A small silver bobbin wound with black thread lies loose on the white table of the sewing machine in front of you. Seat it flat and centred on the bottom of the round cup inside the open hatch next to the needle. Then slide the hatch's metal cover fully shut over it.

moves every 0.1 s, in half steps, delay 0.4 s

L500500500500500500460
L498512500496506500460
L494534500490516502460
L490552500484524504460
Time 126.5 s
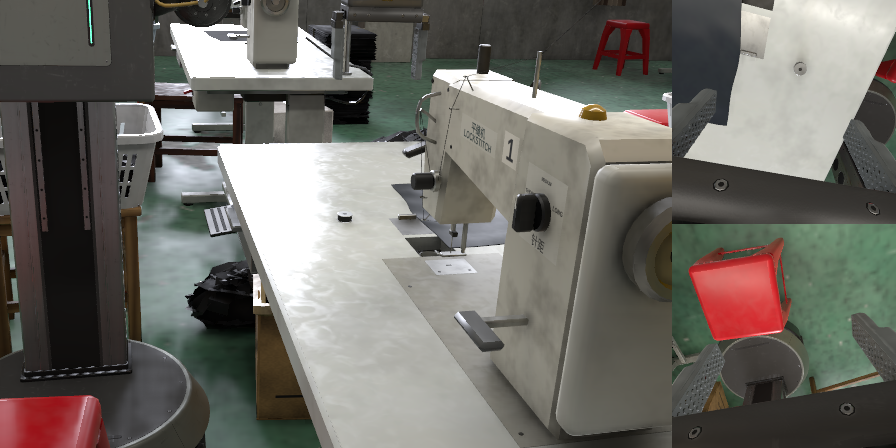C520 R345566469500600500403500476110e297484506 L519554551500600500403500476110e517472613

L488562498480528503462
L488564498480530503500
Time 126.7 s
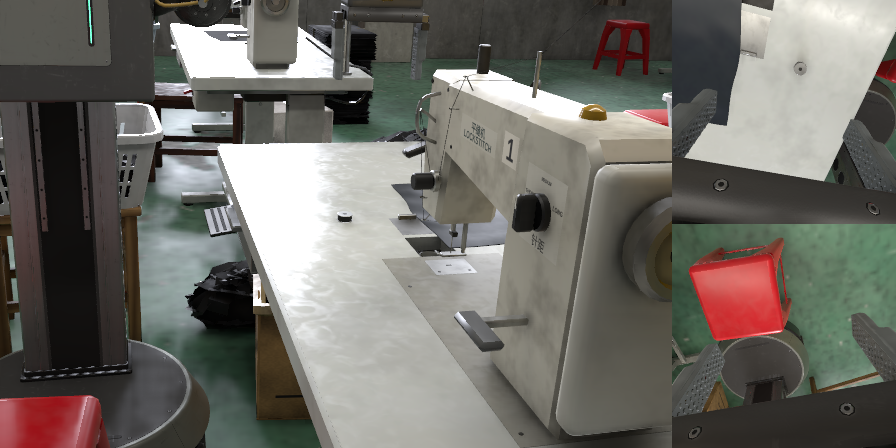C520 R345566469500600500403500476110e297484506 L519554551500600499403500478095e518472613

L486564498480530503500
L486562498478530503500
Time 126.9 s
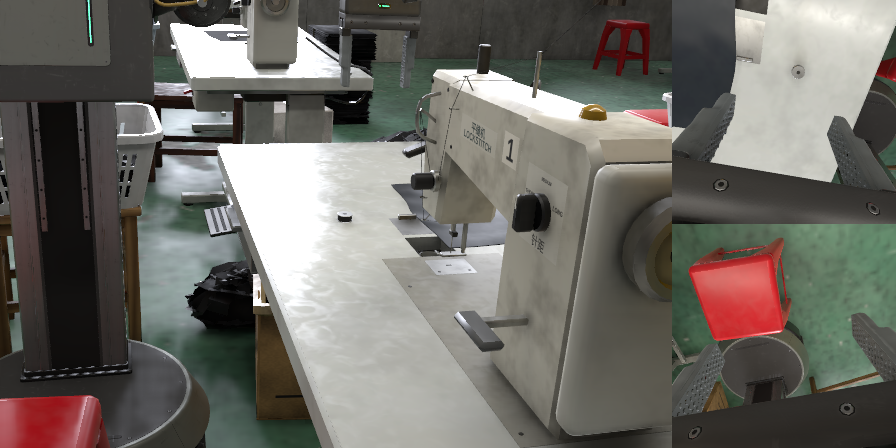C520 R345566469500600500403500476110e297484506 L518559551499600494401498486066e521477616

L486564500478530503500
L486562500480530503500
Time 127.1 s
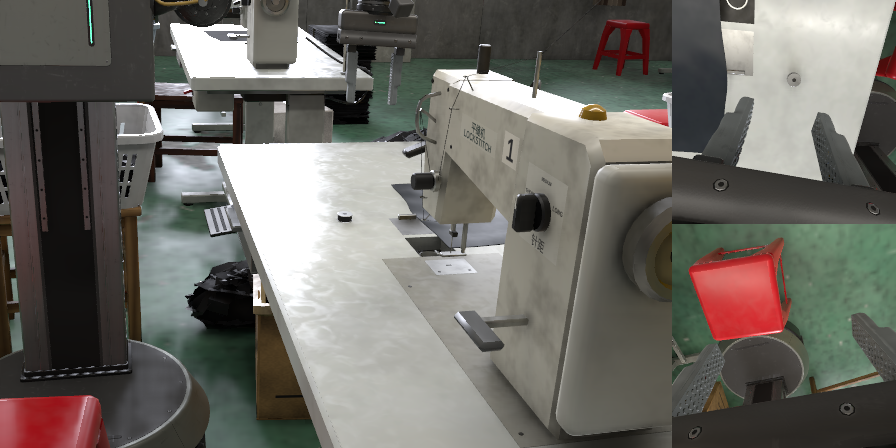C520 R345566469500600500403500476110e297484506 L517565551497599489400496494044e523480618

L486562500480530503500
L486560500480530503500
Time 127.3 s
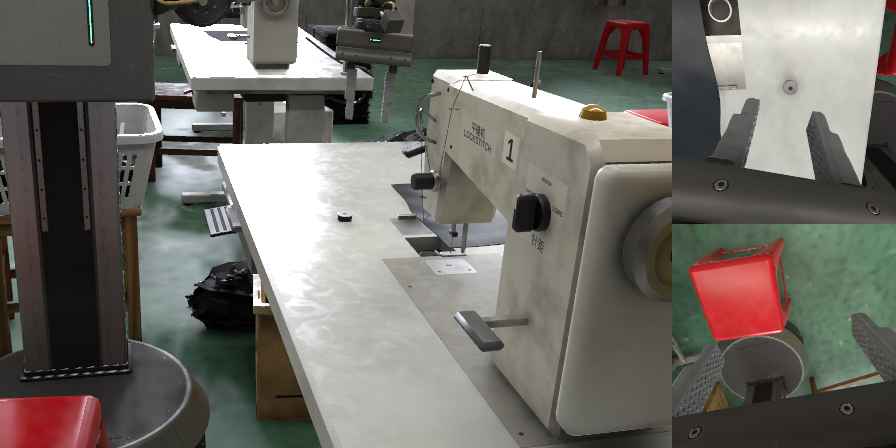C520 R345566469500600500403500476110e297484506 L515573550494598480400495508042e529492624

L486558498482528503500e513594528
L486554498484526502500e503534526
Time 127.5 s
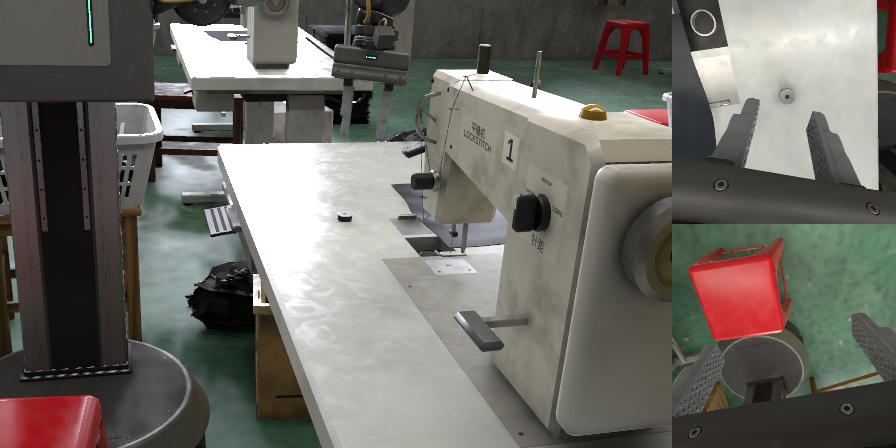C520 R345566469500600500403500476110e297484506 L514579550490596474402495519042e533501628

L486554500484526502500
L486550502482524501500
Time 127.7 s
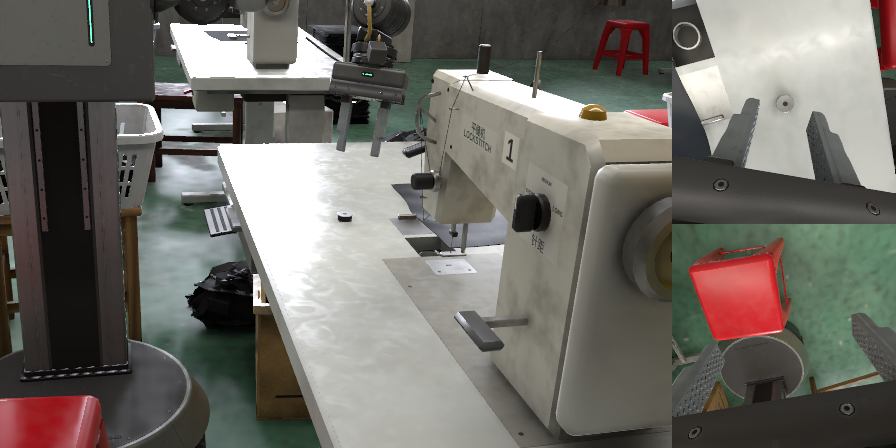C520 R345566469500600500403500476110e297484506 L513584550487594470404495527042e534507630

L492538502486518502500
L498524502492510502500
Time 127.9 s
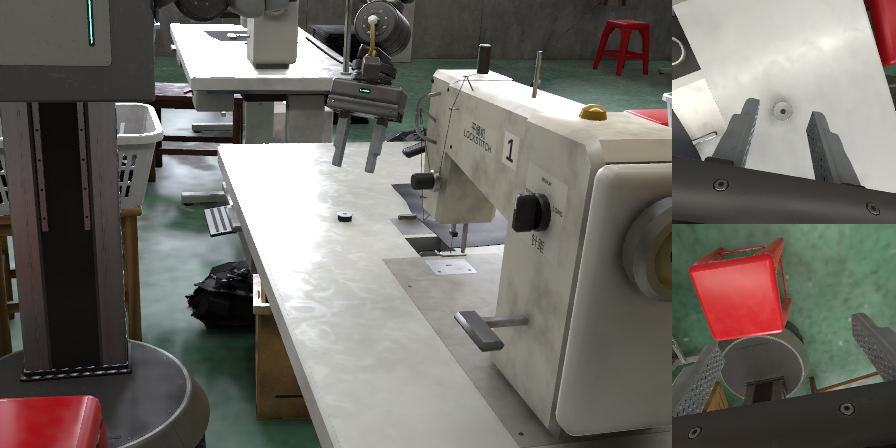C520 R345566469500600500403500476110e297484506 L511591550481592465408496539042e536518634

L500510502496504502500
L500502500498502500500
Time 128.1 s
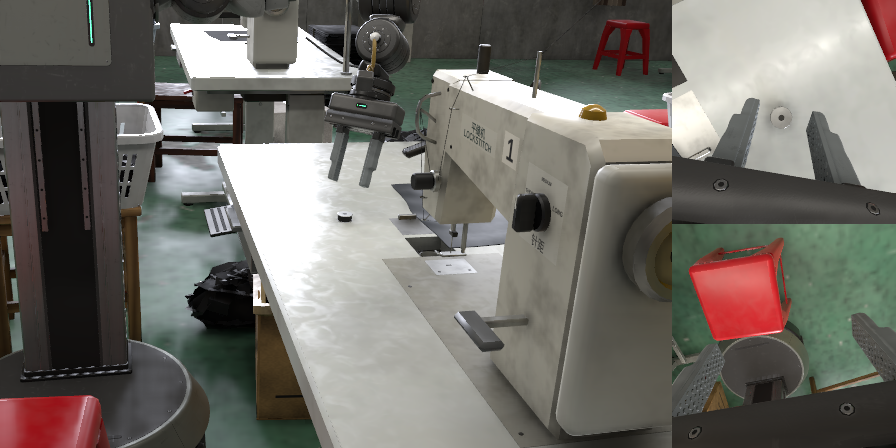C520 R345566469500600500403500476110e297484506 L509597550477589461412499548042e535517636

L500498500
hold
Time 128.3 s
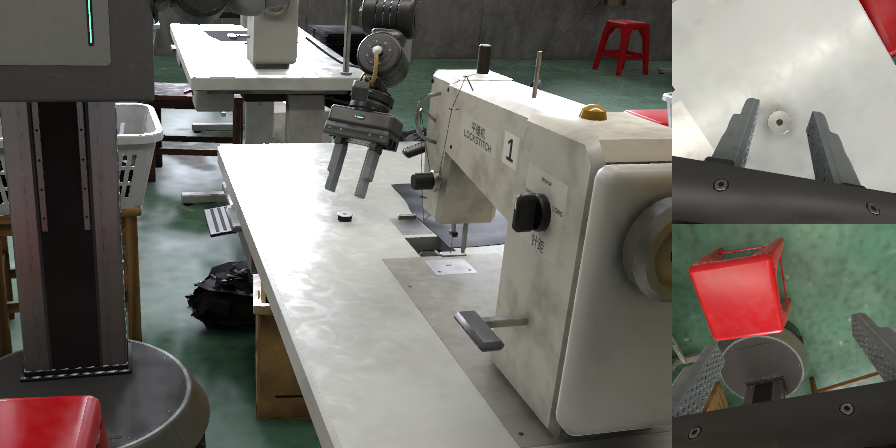C520 R345566469500600500403500476110e297484506 L509600550475588459414500551042e535517636

hold
L498514500
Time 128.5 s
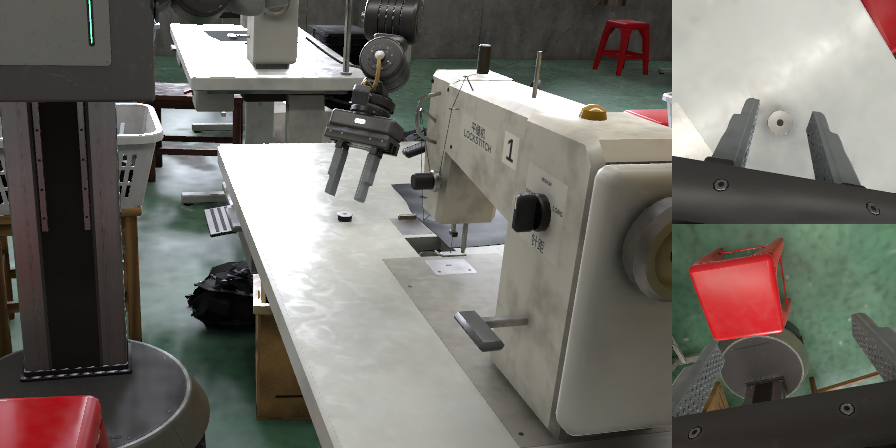C520 R345566469500600500403500476110e297484506 L509600550475587458415500552042e535516637

L498530502
L498536502
L500528500
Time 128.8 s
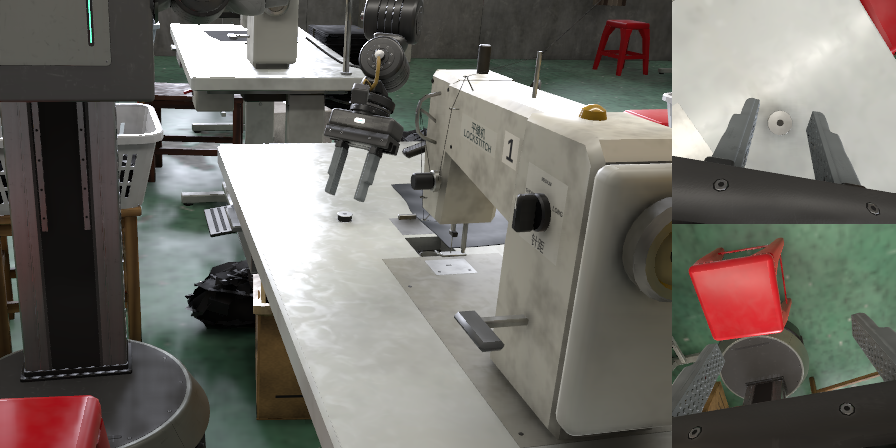C520 R345566469500600500403500476110e297484506 L509600550475587458415500552042e535516637

L500518500502498500500
L500508500
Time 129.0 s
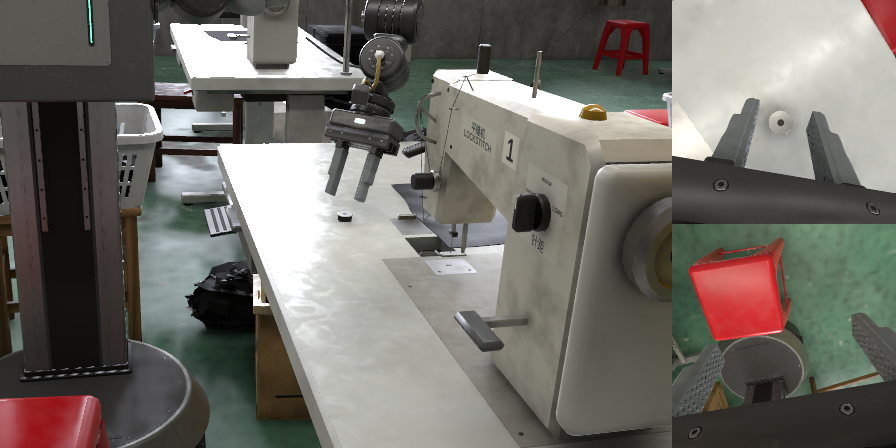C520 R345566469500600500403500476110e297484506 L509601550475587458415500552042e535517636

L500502500500500500500
hold
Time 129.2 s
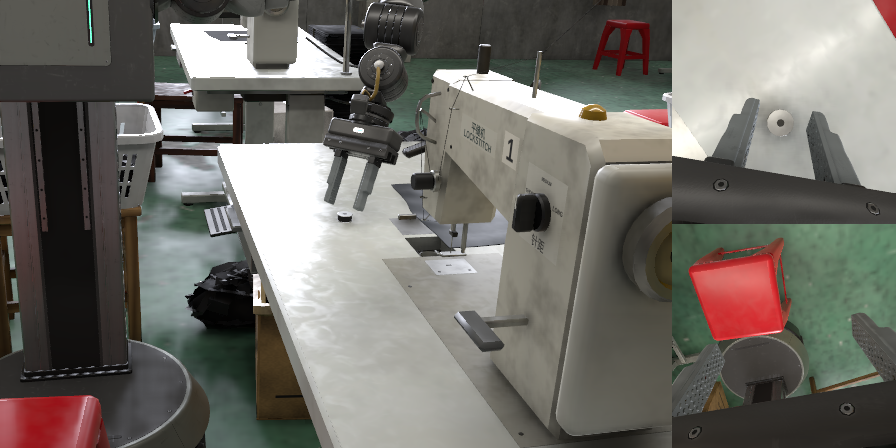C520 R345566469500600500403500476110e297484506 L509605550475587458415500552042e535519636

L500500502
L500500502500500500478
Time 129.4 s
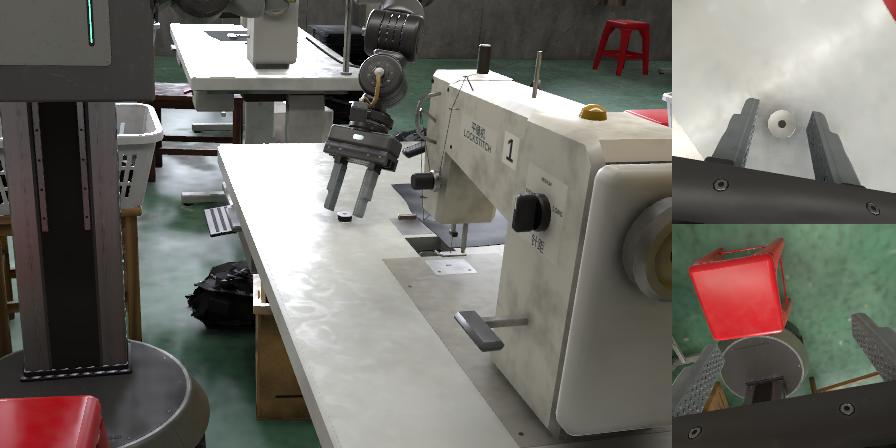C520 R345566469500600500403500476110e297484506 L509607550475588459414500552042e536521635

hold
hold
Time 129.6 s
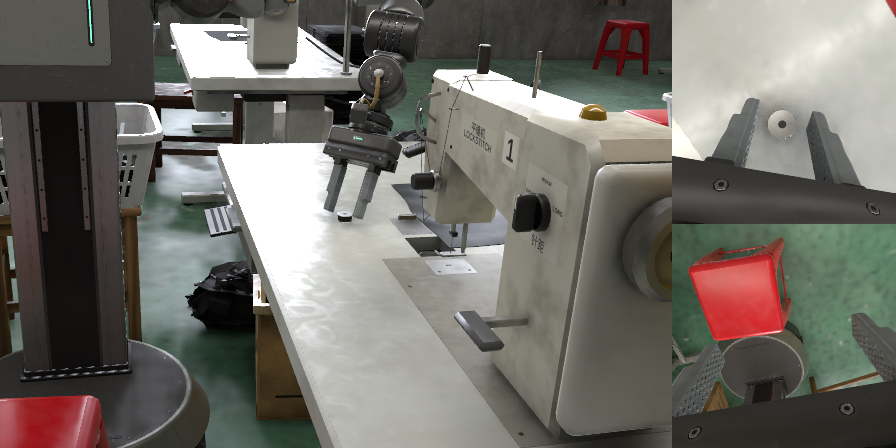C520 R345566469500600500403500476110e297484506 L509607550475588459414500552042e536521635

hold
hold
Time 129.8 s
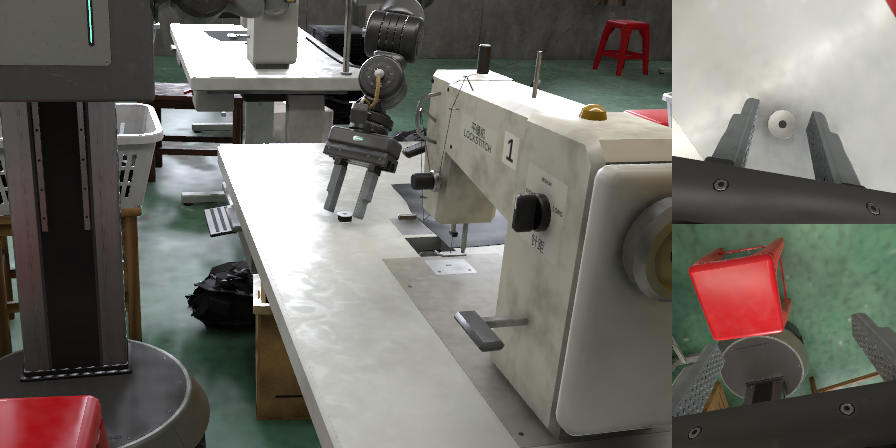C520 R345566469500600500403500476110e297484506 L509607550475588459414500552042e536521635

hold
hold
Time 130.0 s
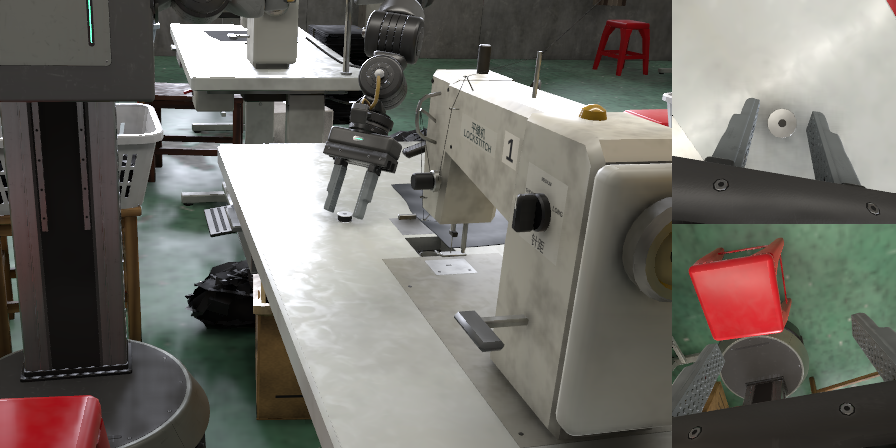C520 R345566469500600500403500476110e297484506 L509607550475588459414500552033e536521635

hold
L500480498
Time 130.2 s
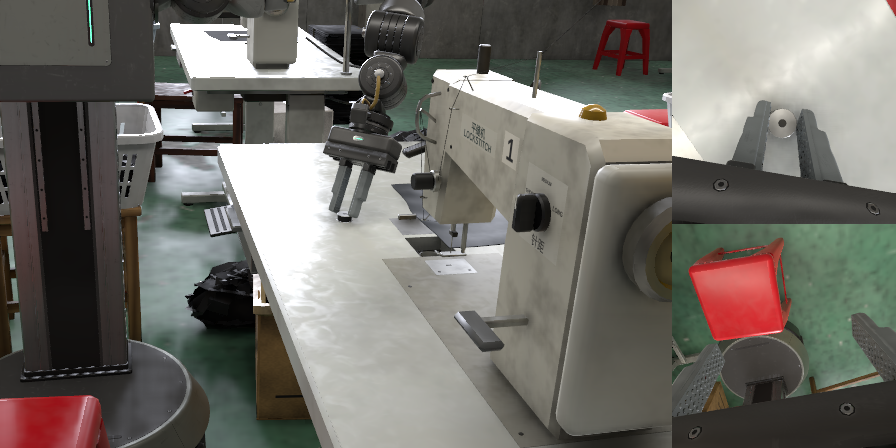C520 R345566469500600500403500476110e297484506 L509607550475588459414500552024e536521635

L504464496
L516462490500506500500
L531472479498512498500
L553488466496520496500
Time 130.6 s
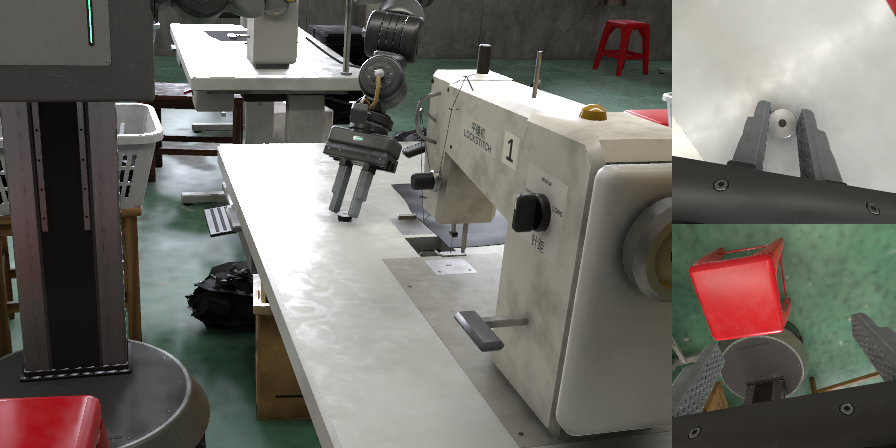C520 R345566469500600500403500476110e297484506 L509606550475587459414500552024e536520636

L571500454496524494500
L582508448496526494500
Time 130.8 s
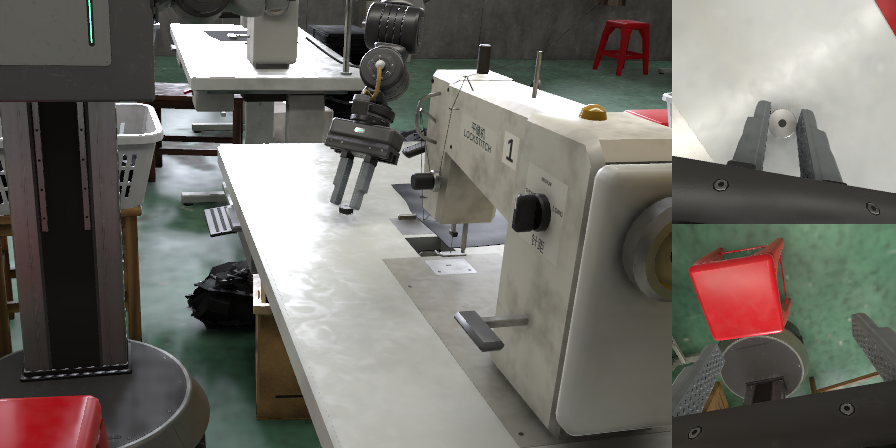C520 R345566469500600500403500476110e297484506 L510603550475588459415500552024e535519636

L582510448496526496500e500628416
L567510452496526496500e499572408
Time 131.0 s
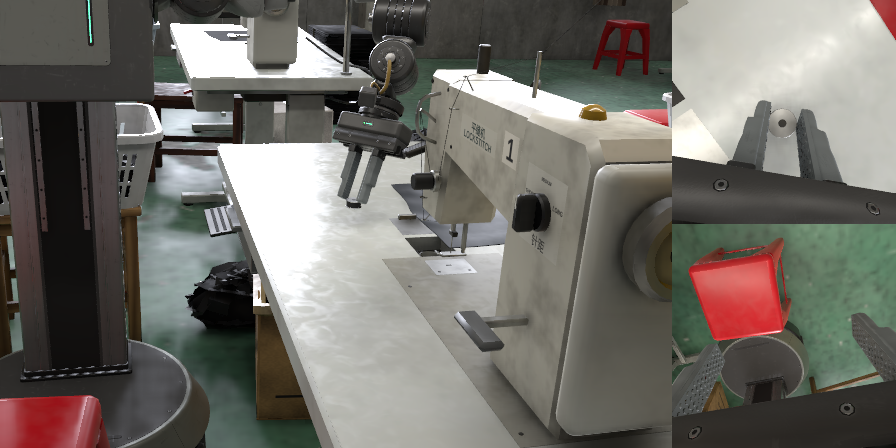C520 R345566469500600500403500476110e297484506 L513600547473587459418501557024e535520635

R498500500 L555506458498524494500e498520418
L543510463500516494500e498500432
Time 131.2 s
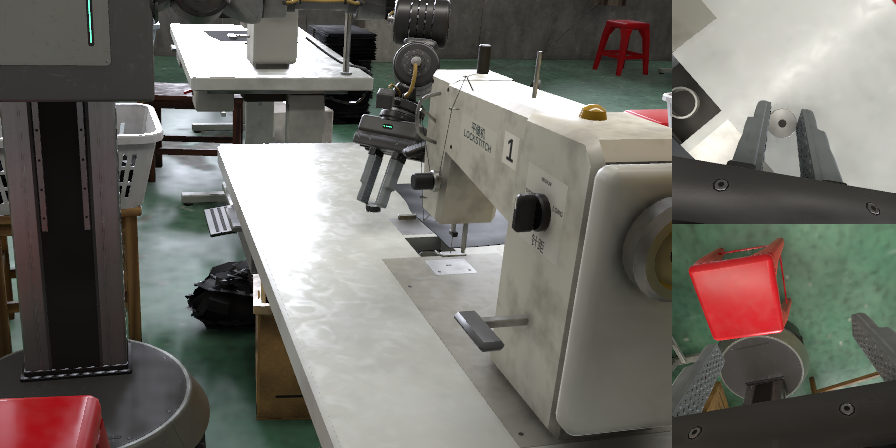C520 R345566469500600500403500476110e297484506 L524601541471587461425504565024e537537629

L537516467e498496446
L527518475e495498468
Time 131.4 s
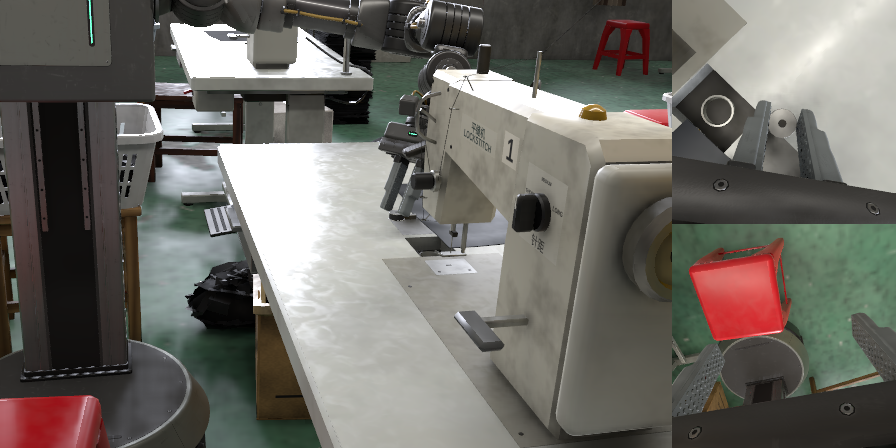C520 R345566469500600500403500476110e297484506 L531602536467586462431506572024e537546620

L517514482e499496478
Le498498492
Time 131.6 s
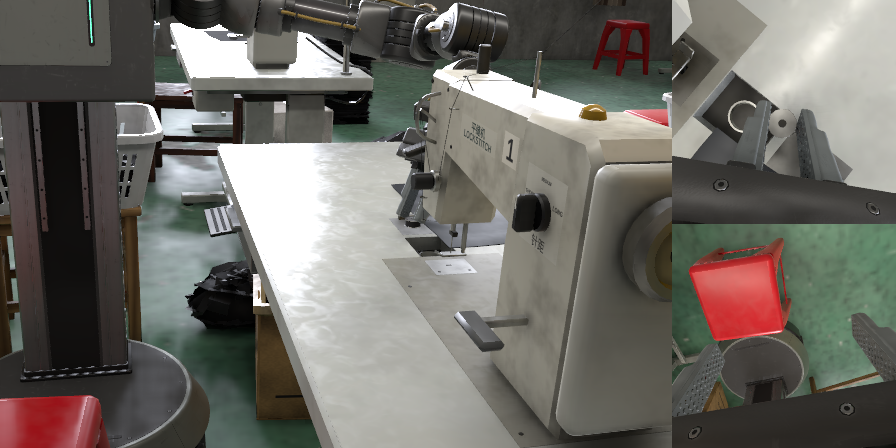C520 R345566469500600500403500476110e297484506 L535602533466587464435507576024e537546616

L500502498
L500500500
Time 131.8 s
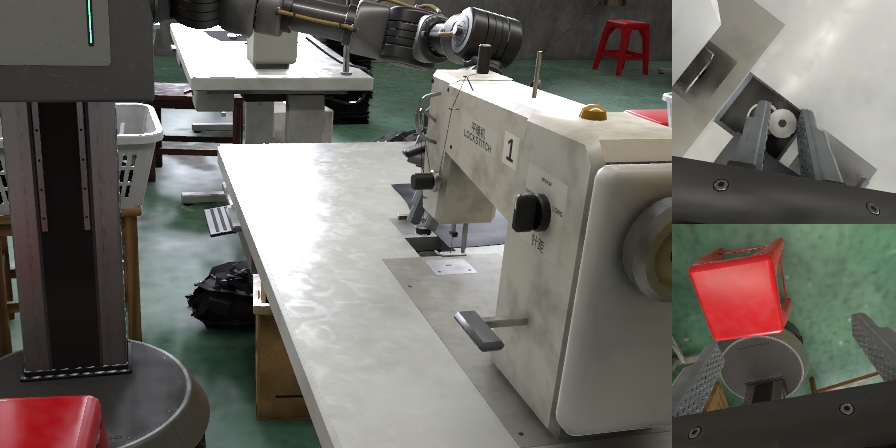C520 R345566469500600500403500476110e297484506 L538604530466587464437507577024e536546608

hold
hold
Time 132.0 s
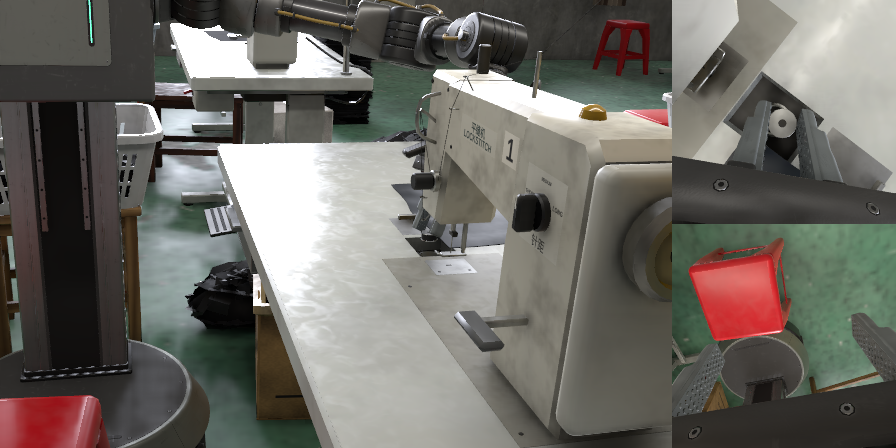C520 R345566469500600500403500476110e297484506 L539605529467587464437507577024e536546607

L504512496498500500500
L506524494e500500498
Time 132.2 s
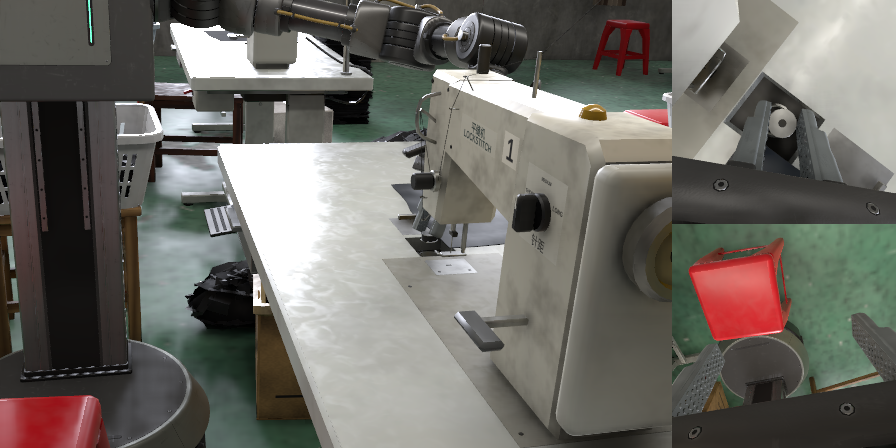C520 R345566469500600500403500476110e297484506 L539605529467587464437507577024e536546607

L506528494e500496498
L504522496
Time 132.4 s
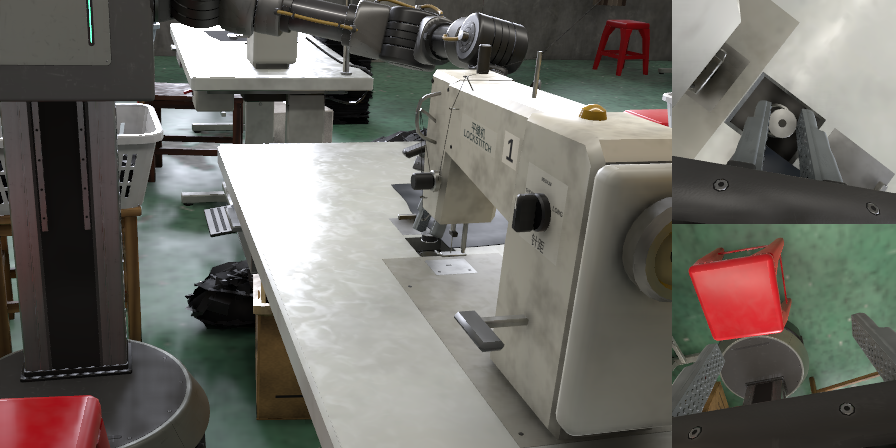C520 R345566469500600500403500476110e297484506 L540605528467587464437507577024e536546607

L500518500
L498514500500498500500
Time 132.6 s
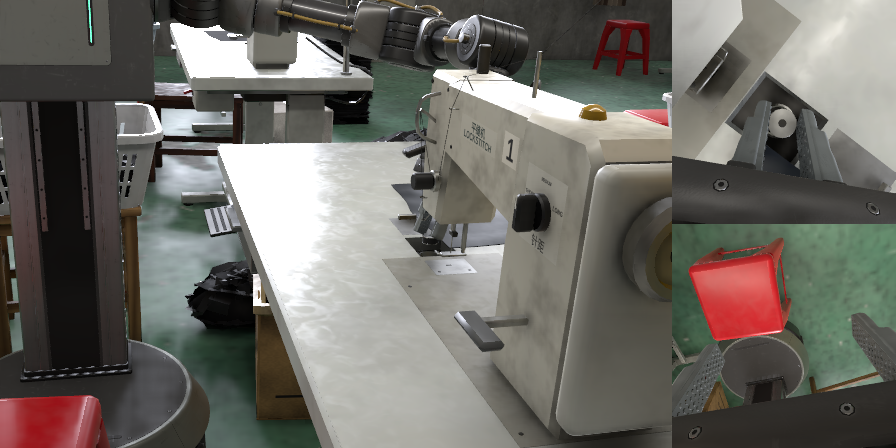C520 R345566469500600500403500476110e297484506 L540608528467587464437508577024e536546606

L500508500e502492504
L500504500500500500510
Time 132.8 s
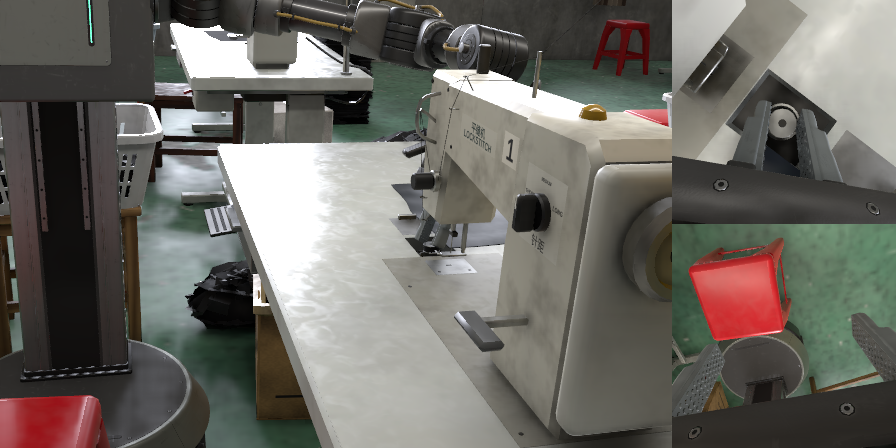C520 R345566469500600500403500476110e297484506 L541610527467587464437508577024e536546606

L500500500500500500505
hold
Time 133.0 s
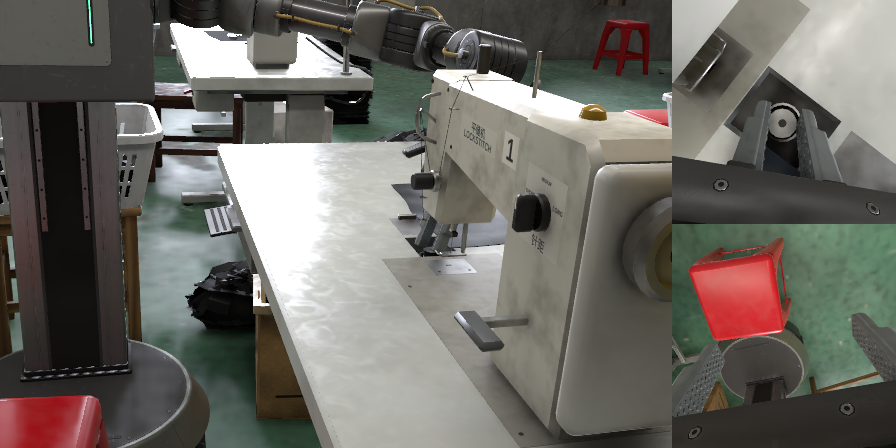C520 R345566469500600500403500476110e297484506 L540612527467587464437508577024e536546606

hold
hold
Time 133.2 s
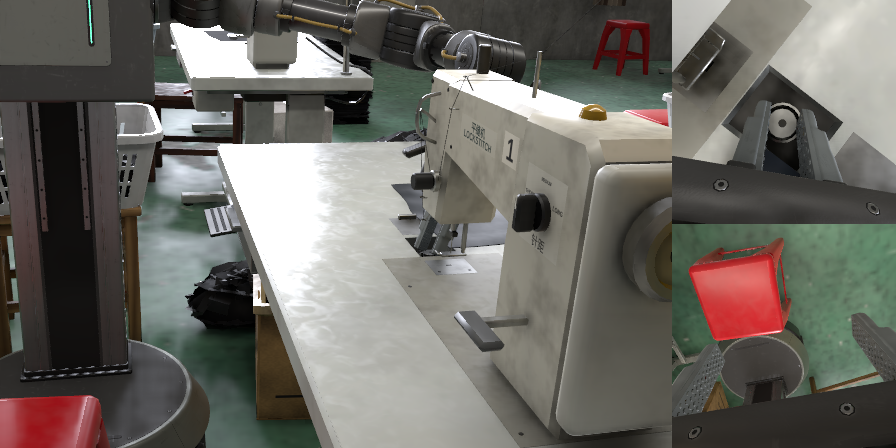C520 R345566469500600500403500476110e297484506 L541612527467587464436508577024e536545607

hold
L500482502
